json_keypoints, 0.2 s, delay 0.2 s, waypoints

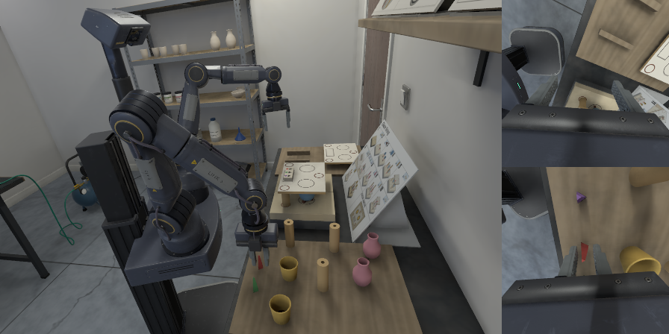R 289 -327 49, -1 0 -100, 95 -30 -1, 25. L 489 254 236, -1 -10 -99, 100 -4 0, 90. Base. Camera 249 -915 644, 7 89 -45, 98 -14 -12
{"right": {"points": [290.2, -327.5, 168.8, 267.8, -320.5, 49.0, 311.1, -334.0, 48.6]}, "left": {"points": [489.8, 266.6, 355.8, 543.9, 252.3, 236.2, 434.0, 256.6, 236.5]}, "base": [0.0, 0.0, 0.000]}

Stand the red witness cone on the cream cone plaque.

{"right": {"points": [289.6, -327.4, 158.5, 267.5, -320.5, 38.6, 310.7, -334.0, 38.4]}, "left": {"points": [489.4, 266.3, 356.0, 543.5, 251.8, 236.5, 433.7, 257.1, 236.7]}}
